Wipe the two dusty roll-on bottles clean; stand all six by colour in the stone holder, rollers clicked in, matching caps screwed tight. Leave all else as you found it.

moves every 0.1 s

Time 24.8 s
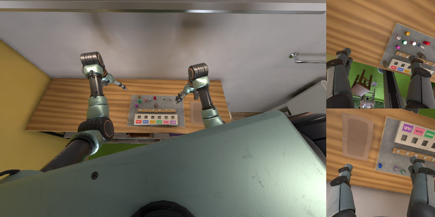C564 R538658346500600500403500474126t500425646i512574647m488574647e560626274 L419650354500600500597500526126t500575645i512426647m488426647e435608278 E485564

R500501499 L500500499
R500498499 L500497499
R500490499e500491501 L500491499e500491500
R500483499e500482500 L500484499e500482500
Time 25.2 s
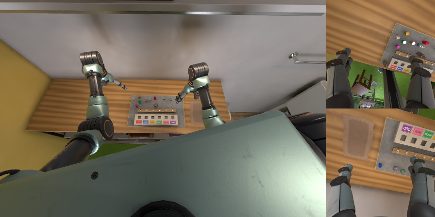C564 R538657346500600500403500474126t500425646i512574647m488574647e560627274 L419649354500600500597500526126t500575645i512426647m488426647e435609278 E485564

R500480499e500477500 L500480499e500477500
R500484498e500481499 L501484498e500481500
R500491499e500489500 L500491499e500489500
L500498499
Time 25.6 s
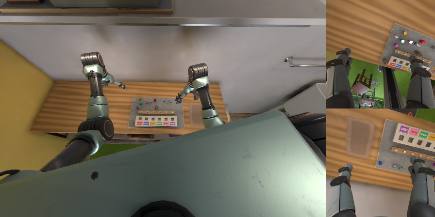C564 R538658346500600500403500474126t500425646i512574647m488574647e560626274 L419650354500600500597500526126t500575645i512426647m488426647e435608278 E485564

hold
hold
hold
hold
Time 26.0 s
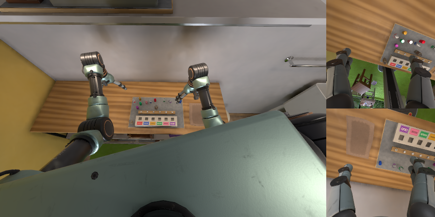C564 R538658346500600500403500474126t500425646i512574647m488574647e560626274 L419650354500600500597500526126t500575645i512426647m488426647e435608278 E485564

B498495499
B494483498
B490469497
B485456495
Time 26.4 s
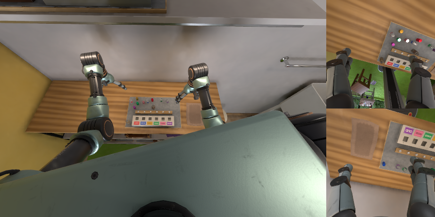C564 R539658346501600500403501474126t500425646i512574647m488574647e560626274 L420650354501600500597499526126t500575645i512426647m488426647e435608278 E485564

B482447494
B481444493
B482448494
B484455495
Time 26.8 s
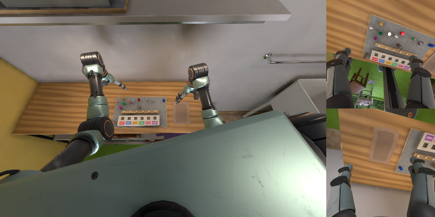C564 R538658346500600500403500474126t500425646i512574647m488574647e555626274 L418650354500600500597500526126t500575645i512426647m488426647e431608278 E485564

B488466496
B494481498
hold
hold
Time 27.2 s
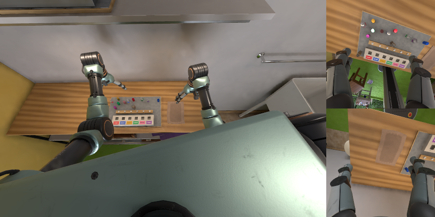C564 R538658346500600500403500474126t500425646i512574647m488574647e558626274 L418650354500600500597501526126t500575645i512426647m488426647e434608278 E485564

hold
hold
hold
hold
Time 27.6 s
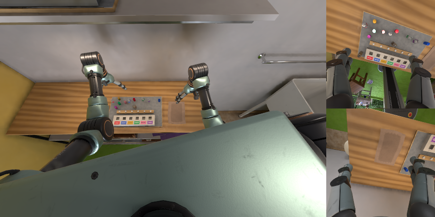C564 R538658346500600500403500474126t500425646i512574647m488574647e560626274 L419650354500600500597500526126t500575645i512426647m488426647e435608278 E485564

hold
hold
hold
hold
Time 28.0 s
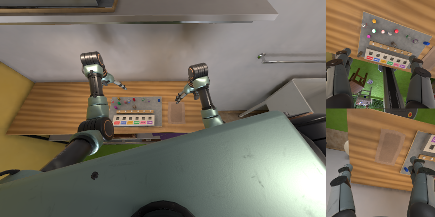C564 R539658346500600500403500474126t500425646i512574647m488574647e560626274 L419650354500600500597500526126t500575645i512426647m488426647e436608278 E485564

E507500
E529500
E561500
E593500
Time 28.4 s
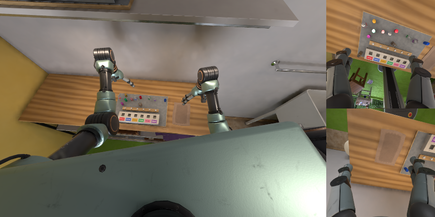C564 R549658341500600500401500484126t500425646i512574647m488574647e563626268 L431650361500600500599500516126t500575645i512426647m488426647e440608284 E491564

E611500
E610500
E589500
E555500
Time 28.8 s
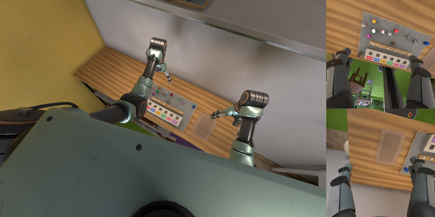C564 R590658309500600500404500528126t500425646i512574647m488574647e571626236 L492650378500600500596500472126t500575645i512426647m488426647e467608305 E517564

hold
hold
hold
hold
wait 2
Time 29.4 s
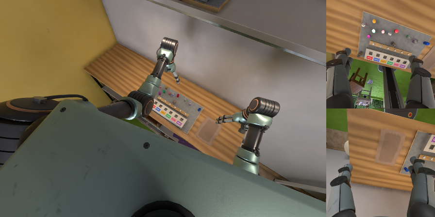C564 R596658300500600500407500537126t500425646i512574647m488574647e570626229 L506650378500600500593500463126t500575645i512426647m488426647e473608307 E522564

R496511502500503500500t500505500i500495500m500495500 L491504493503497500500t500495500i500505500m500505500
R491523505500507500500t500512500i500488500m500488500 L481508485506494499500t500488500i500512500m500512500
R486535508500511500500 L470513478508491499500t500488500i500512500m500512500
R484543510501514500500t500510499i500489499m500489499 L464514474510489498500t500490500i500511500m500511500
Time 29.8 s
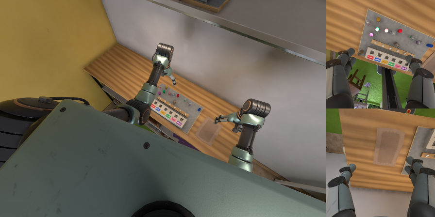C564 R593667302500600500411500546112t500435646i512563647m488563647e565627230 L499653373500600507595502470112t500565646i512436647m488436647e468616298 E522564

R483548511501515500500t500507500i500489500m500489500 L461516472511488498500t500493500i500511500m500511500
R483548511500515499500t500506500i500489500m500489500 L461517471511488498500t500494500i500511500m500511500
R488540508500511499500t500505500i500488500m500488500 L463516473511488497500t500495500i500511500m500511500
R493532505501507500500t500506500i500489500m500489500 L465515474510489497500t500494500i500511500m500511500
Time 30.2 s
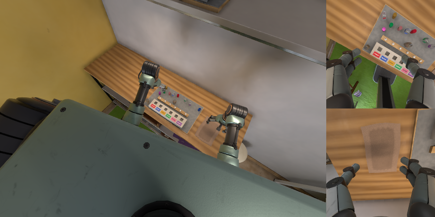C564 R587686307500600499422500563091t500443646i512551647m488551647e558627233 L483659362502597524599501488092t500557646i512449647m488449647e454626277 E522564

R497517502t500507500i500489500m500489500 L472512479508492497500t500493500i500511500m500511500
R499506500t500508500i500495500m500495500 L481509484506494498500t500492500i500511500m500511500
R500501499t500509500i500495500m500495500 L490505492t500491500i500512500m500512500
Rt500509500i500496500m500496500 Lt500491500i500512500m500512500
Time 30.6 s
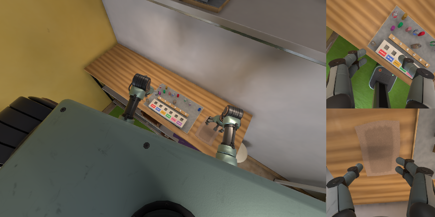C564 R586690308500600500424500565075t500450646i512542647m488542647e558627234 L474663356502595532600499497073t500550646i512460647m488460647e444628266 E522564

Rt500509500i500496500m500496500 L500501500500500500500t500491500i500512500m500512500
Rt500502500i500496500m500496500 Lt500492500i500506500m500506500
Rt500517498i500484498m500484498 Lt500489500i500506500m500506500
Rt500503500i500498500m500498500 Lt500488500i500504500m500504500
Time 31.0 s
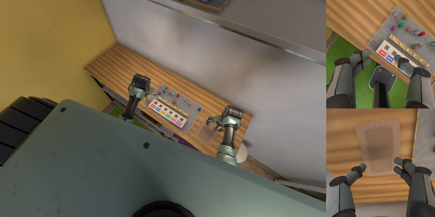C564 R586690308500600500424500565059t500460646i512536647m488536647e558627234 L474663356502595533600499498050t500538646i512471647m488471647e443628265 E522564

Rt500517497i500490498m500490498 Lt500488500
Rt500495501i500507501m500507501 Lt500490498i500510498m500510498
Rt500495500 Lt500496500i500501500m500501500
Lt500498500
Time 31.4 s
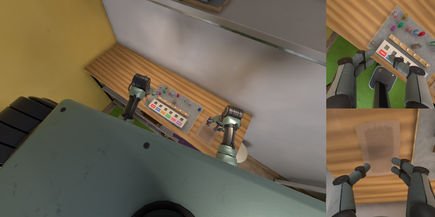C564 R586690308500600500424500565052t500465645i512534647m488534647e558627234 L474663356502595532600499497031t500526645i512478646m488478646e443628266 E522564

Ri500504500m500504500
R500501499 L499502498i500498500m500498500
hold
hold
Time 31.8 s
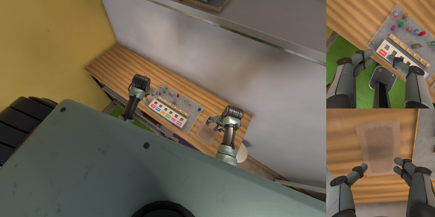C564 R586691308500600500424500565060t500461645i512538647m488538647e558627234 L474663355502595532600499497034t500526646i512475647m488475647e443628265 E522564

L500500500
hold
R500508499
R500519499
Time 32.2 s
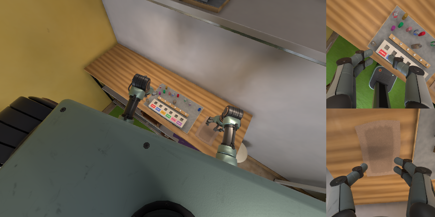C564 R586692308500600500424500565060t500461645i512538647m488538647e558627234 L474663356502595533600499497034t500526646i512475647m488475647e443628265 E522564

R500530499
R500537499500500499500
R500538500
R499534500500500500500
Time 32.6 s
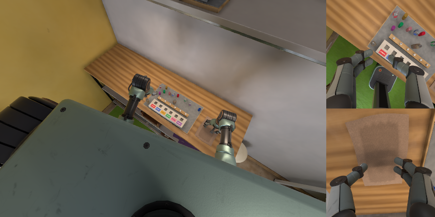C564 R586706308500600500424500565060t500461645i512538647m488538647e559626236 L474663356502595533600499497034t500526646i512475647m488475647e443628266 E522564

R499523499
R500510499
hold
hold
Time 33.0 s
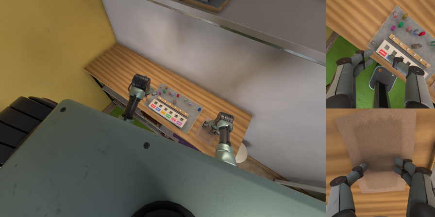C564 R586711308500600500424500565060t500461645i512538646m488538646e560626238 L474663356502595533600499497034t500526646i512475647m488475647e443628266 E522564

hold
Rt500505500i500495500m500495500
hold
hold
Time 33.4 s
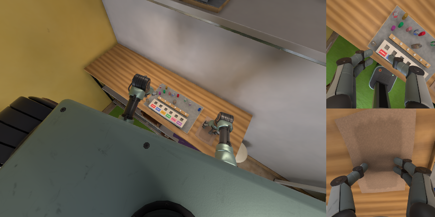C564 R586711308500600500424500565056t500463645i512536646m488536646e560626238 L474663356502595533600499497034t500526646i512475647m488475647e443628266 E522564

Rt500505500i500495500m500495500
Rt500505500i500495500m500495500
hold
Rt500505500i500495500m500495500
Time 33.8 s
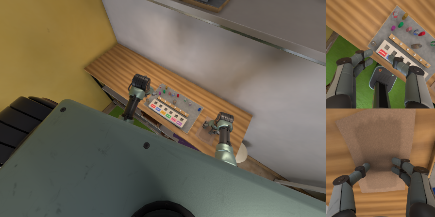C564 R587711308500600500424500565048t500467645i512532646m488532646e560626238 L474663356502595533600499497034t500526646i512475647m488475647e443628266 E522564

Rt500505500i500495500m500495500
Rt500505500i500495500m500495500
Rt500505500i500495500m500495500
Rt500505500i500495500m500495500
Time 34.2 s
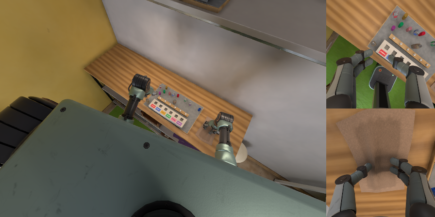C564 R587711308500600500424500565041t500471645i512529647m488529646e560626238 L474663356502595533600499497034t500526646i512475647m488475647e443628266 E522564

Rt500505500i500495500m500495500
Rt500505500i500495500m500495500
Rt500505500i500495500m500495500
Rt500505500i500495500m500495500
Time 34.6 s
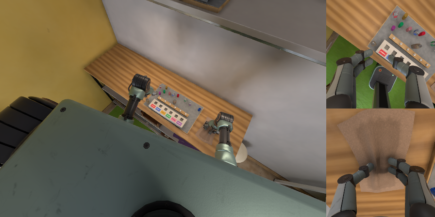C564 R587711308500600500424500565030t500477646i512524647m488524647e560626238 L474663356502595533600499497034t500526646i512475647m488475647e443628266 E522564

Rt500505500i500495500m500495500
Rt500505500i500495500m500495500
Rt500505500i500495500m500495500
Rt500505500i500495500m500495500
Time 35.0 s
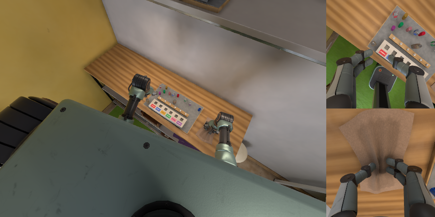C564 R587711308500600500424500565021t500481646i512520647m488519647e560626238 L474663356502595533600499497034t500526646i512475647m488475647e443628266 E522564

Rt500505500i500495500m500495500
Rt500505500i500495500m500495500
Rt500506500i500495500m500495500
Rt500506500i500495500m500495500
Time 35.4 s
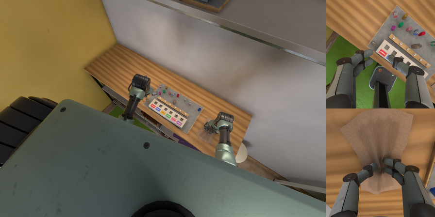C564 R587711308500600500424500565013t500485646i512516647m488515647e560626238 L474663356502595533600499497034t500526646i512475647m488475647e443628266 E522564

Rt500504500i500495500m500495500
Rt500501499i500494500m500494500
Ri500494500m500494500
Ri500494500m500494500
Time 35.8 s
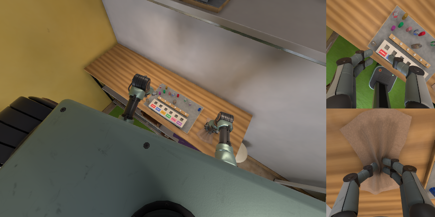C564 R587711308500600500424500565009t500485646i512512647m488511647e560626238 L474663356502595533600499497034t500526646i512475647m488475647e443628266 E522564

Ri500494499m500493499
Ri500493499m500493499
Rt500502499m500493499
Ri500494499m500494499
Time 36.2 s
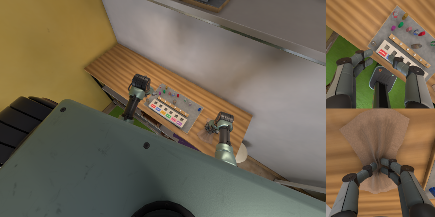C564 R587711308500600500424500565006t500483646i512507647m488506647e560626238 L474663356502595533600499497034t500526646i512475647m488475647e443628266 E522564

Rt500508497i500495498m500495498
Rt500520491i500487494m500487493
Rt500530484i500480489m500479488
Rt500532481i500477487m500477486
